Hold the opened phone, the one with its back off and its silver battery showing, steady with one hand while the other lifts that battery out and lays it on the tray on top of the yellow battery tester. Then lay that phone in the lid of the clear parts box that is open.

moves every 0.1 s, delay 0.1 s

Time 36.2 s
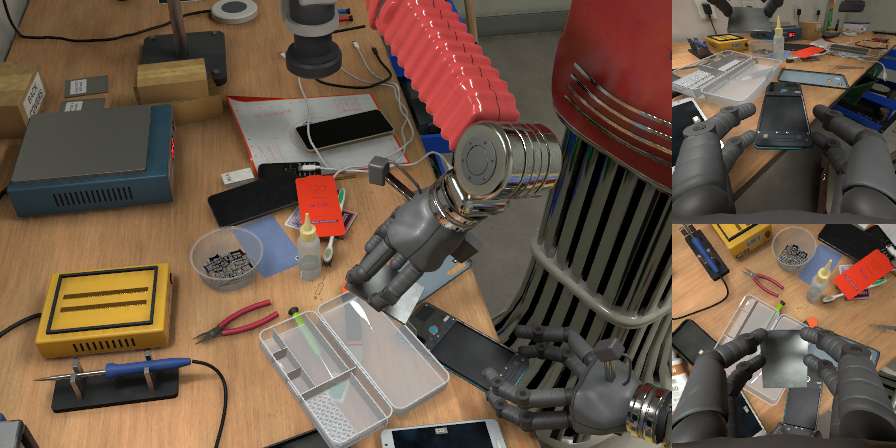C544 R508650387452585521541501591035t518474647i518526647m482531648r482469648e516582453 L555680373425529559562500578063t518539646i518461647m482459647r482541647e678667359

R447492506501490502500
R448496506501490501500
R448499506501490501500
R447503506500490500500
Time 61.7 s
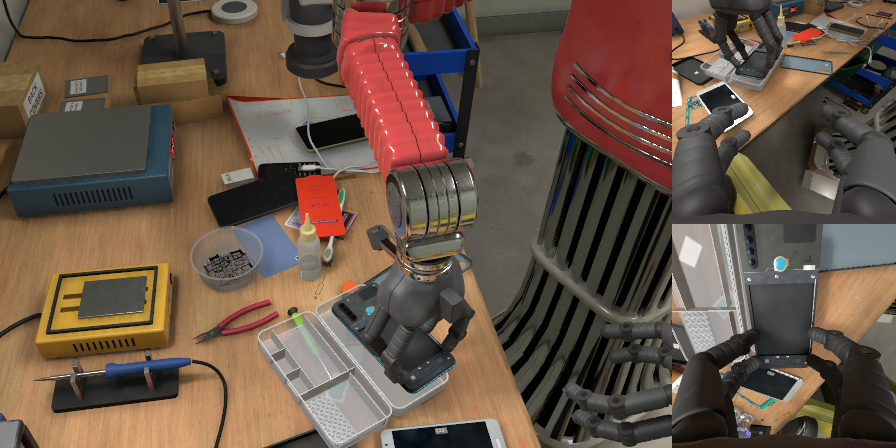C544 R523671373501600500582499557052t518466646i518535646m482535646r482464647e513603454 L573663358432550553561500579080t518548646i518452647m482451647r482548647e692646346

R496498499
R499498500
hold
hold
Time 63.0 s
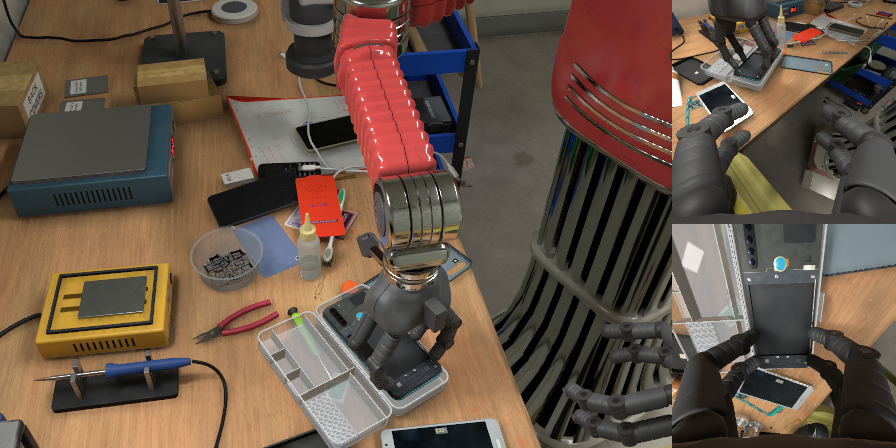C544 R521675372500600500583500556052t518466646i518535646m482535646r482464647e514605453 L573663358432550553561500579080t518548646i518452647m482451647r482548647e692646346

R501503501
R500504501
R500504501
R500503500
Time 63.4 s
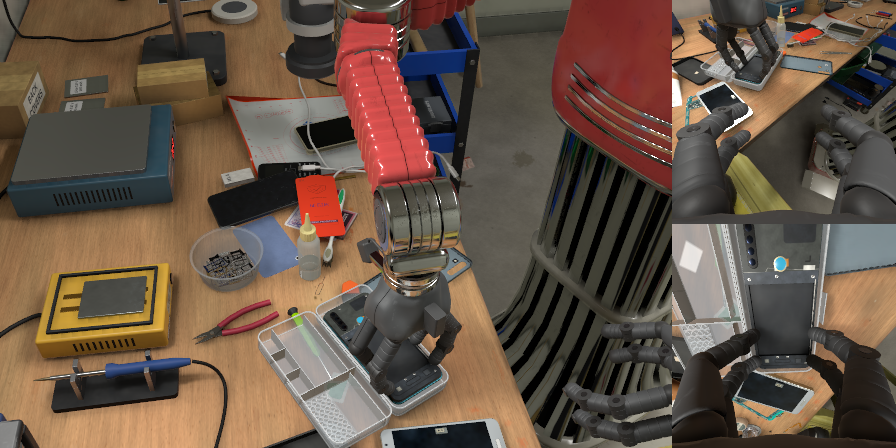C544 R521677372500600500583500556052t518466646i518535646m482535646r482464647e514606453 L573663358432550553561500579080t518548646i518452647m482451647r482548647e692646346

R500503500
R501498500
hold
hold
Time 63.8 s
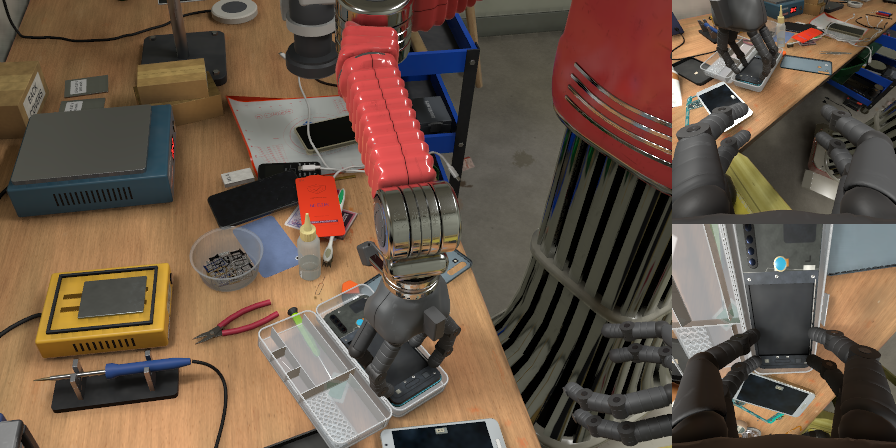C544 R521677372500600500583500556052t518466646i518535646m482535646r482464647e514606453 L573663358432550553561500579080t518548646i518452647m482451647r482548647e692646346

R500498501
hold
hold
Ri500458483r500544483
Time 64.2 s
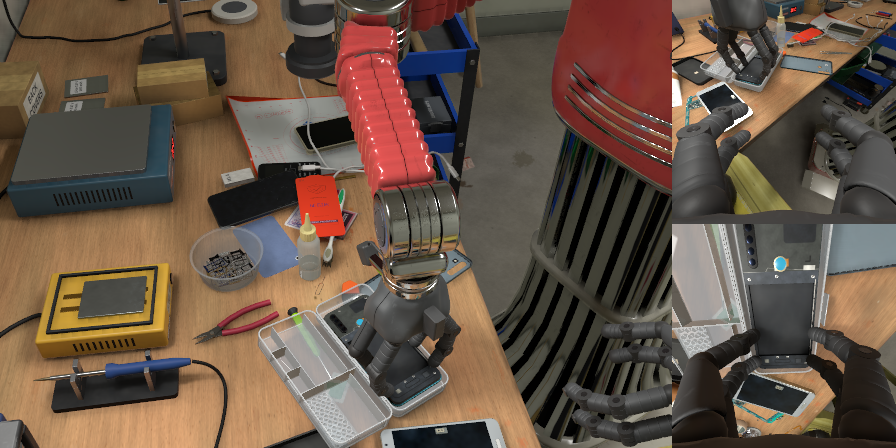C544 R521677372500600500583500556052t518466646i518535646m482535646r482464647e514606453 L573663358432550553561500579080t518548646i518452647m482451647r482548647e692646346

R500499500499500500500t500524493i500465488m500464488r500537488
R500499501498500499500t500510498i500483496m500482496r500519496
R500498501497500498500t500499500i500499500m500499500r500502500
Rt500496500i500503500m500503500r500499500
R501499501498500498500t500495500
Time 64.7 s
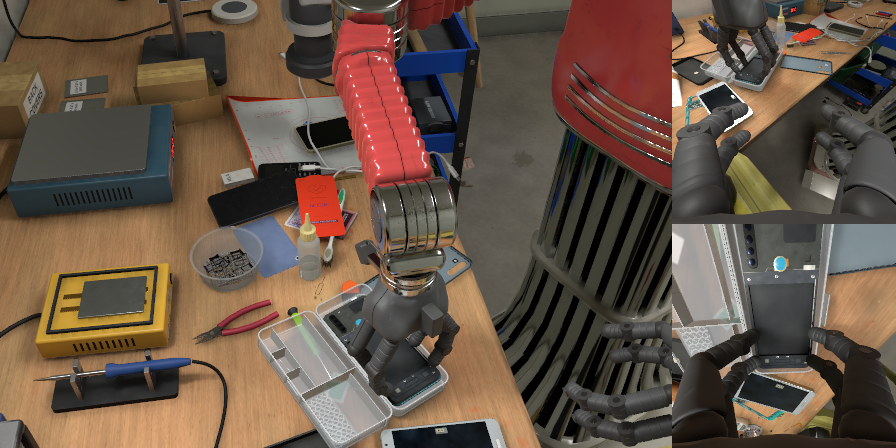C544 R521677372502600497583500556053t518466646i518535646m482535646r482463647e513607455 L573663358432550553561500579080t518548646i518452647m482451647r482548647e692646346

R500498501498500499500i500504500r500499500
R500499501498500499500t500496501
Rt501496501
Ri500504501
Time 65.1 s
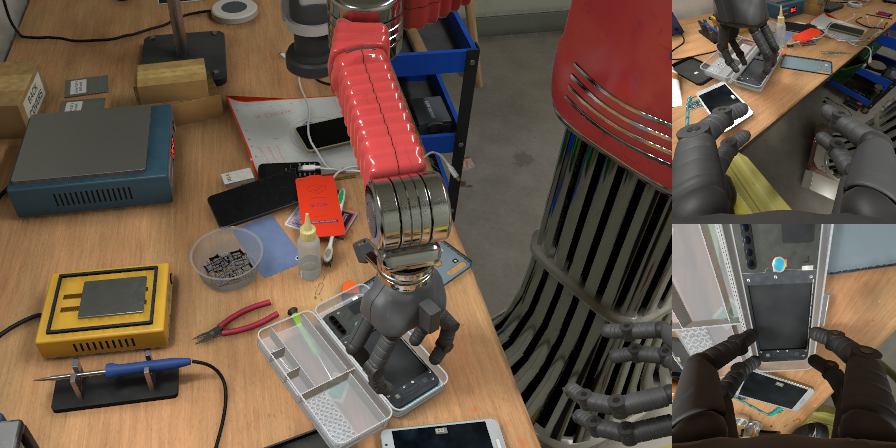C544 R521677372503600495583500556056t518464646i518536646m482537646r482463647e511607456 L573663358432550553561500579080t518548646i518452647m482451647r482548647e692646346

Rt500496501
Rt500495500i500505501
hold
R500500500t500495500i500506501
hold
R500497500
R501494500i500507500
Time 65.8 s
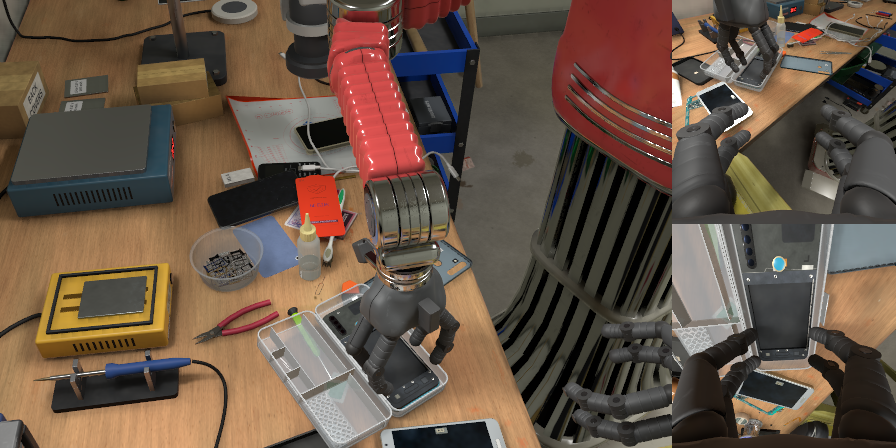C544 R521677372504600495583500556057t519463646i518537647m482537646r482463647e511607456 L573663358432550553561500579080t518548646i518452647m482451647r482548647e692646346

R501492500t500495501i500506500
R501490500i500503500
R501487499501500501500t500501500i500498500
R502483498503500503500t500503500i500496500
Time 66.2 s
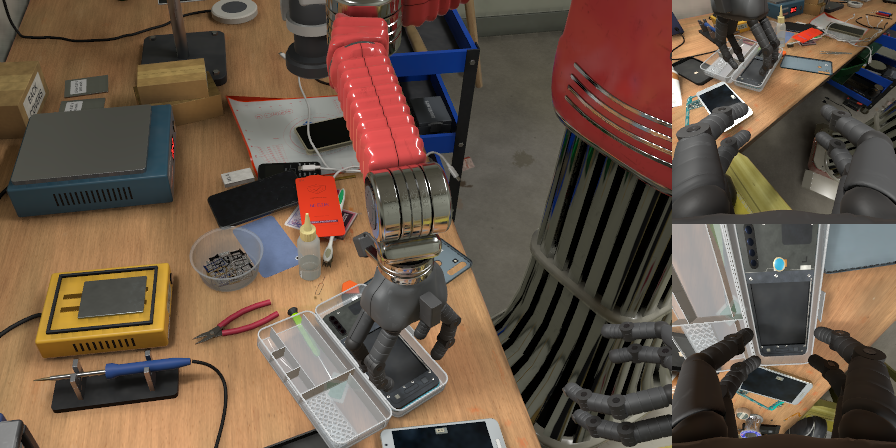C544 R521673372503600495583500556067t519459647i518542647m482537646r482463647e511605456 L573663358432550553561500579080t518548646i518452647m482451647r482548647e692646346

R505474495507500505500t500504499
R506464493509500506500
R507460492510500507500
R506463493509500506500
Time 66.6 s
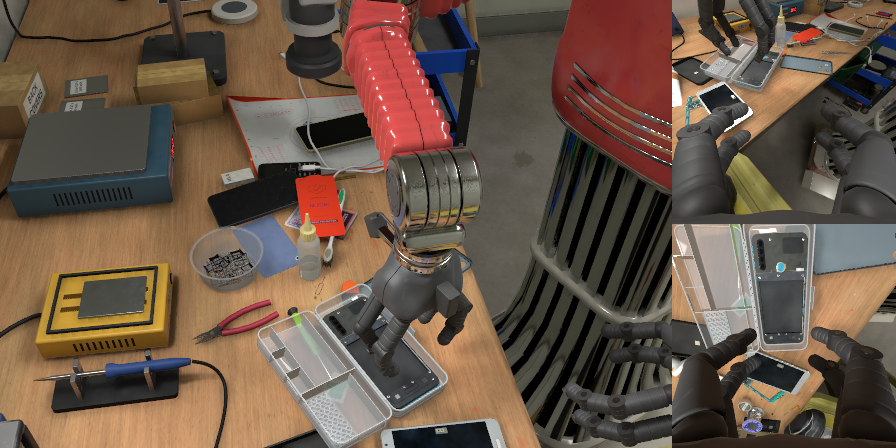C544 R523660370495600507583500556060t519463646i518538647m482537646r482463647e519596447 L573663358432550553561500579080t518548646i518452647m482451647r482548647e692646346

R505473495507500505500
R503483497505500503500
R502492499
hold
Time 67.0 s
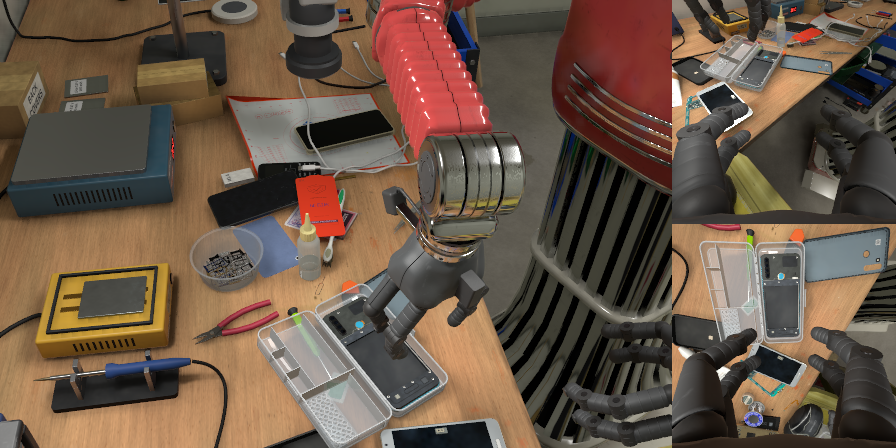C544 R524652368490598515583500556059t519463646i518538647m482537646r482463647e525592442 L573663358432550553561500579080t518548646i518452647m482451647r482548647e692646346

hold
hold
hold
R500498500
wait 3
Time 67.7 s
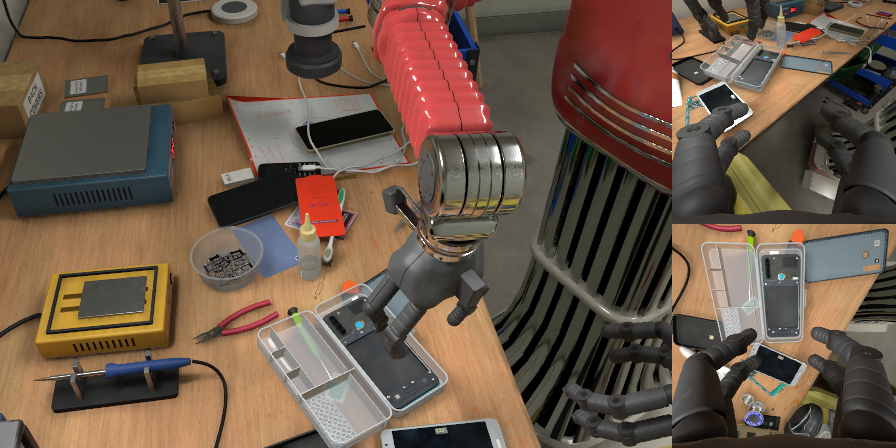C544 R524652368490598514583500556059t519463646i518538647m482537646r482463647e525592442 L573663358432550553561500579080t518548646i518452647m482451647r482548647e692646346

hold
hold
hold
hold
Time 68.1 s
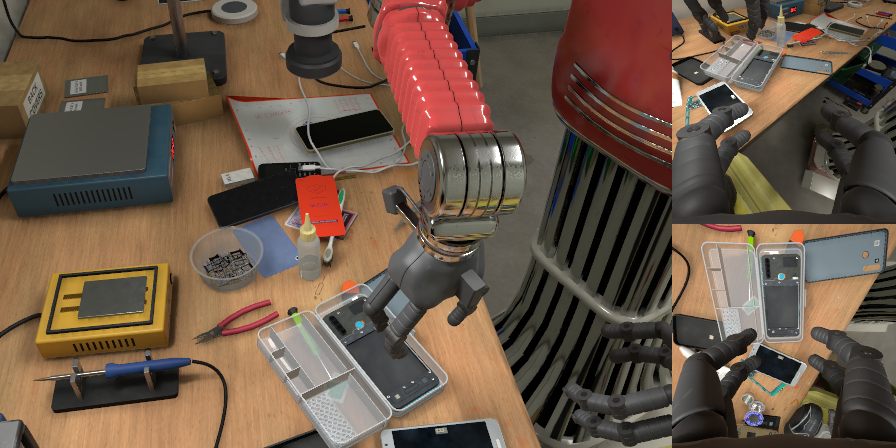C544 R524652368490598514583500556059t519463646i518538647m482537646r482463647e525592442 L573663358432550553561500579080t518548646i518452647m482451647r482548647e692646346

hold
hold
hold
hold
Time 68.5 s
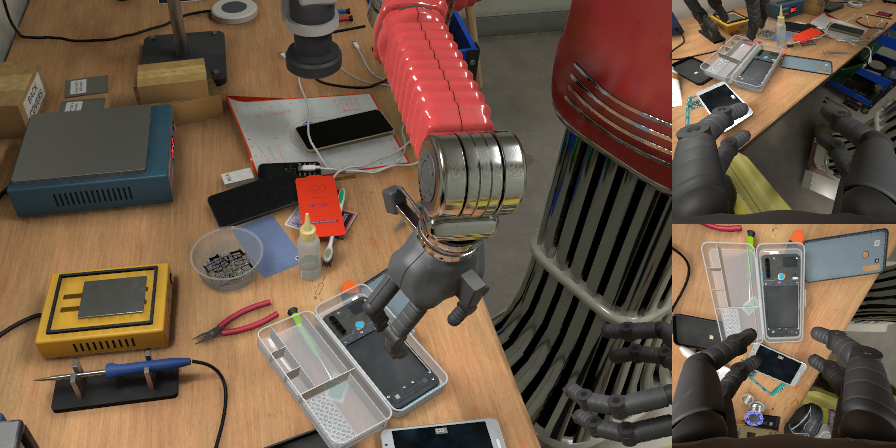C544 R524652368490598514583500556059t519463646i518538647m482537646r482463647e525592442 L573663358432550553561500579080t518548646i518452647m482451647r482548647e692646346

done
